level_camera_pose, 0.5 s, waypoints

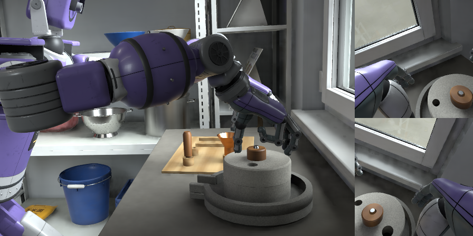R 158 213 723, 1 96 29, 99 2 -10, 80, tips 15 -1 125, 24 93 125, 6 95 125, -10 40 66. L 181 211 896, -5 96 -26, -99 -2 10, 92, tips 15 7 124, 21 -101 125, 4 -100 125, -12 -101 121. Base. Camera 373, -1 20 98, 100 5 0
R540553431501596529599502490080t500500500i500500500m500500500r500500500 L545553474495596474401498510092t500500500i500500500m500500500r500500500 B500500500

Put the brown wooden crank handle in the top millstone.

R531549453499598522600500502052t500517500i500486500m500486500r500500499 L540537495496598479400497508093r500501501
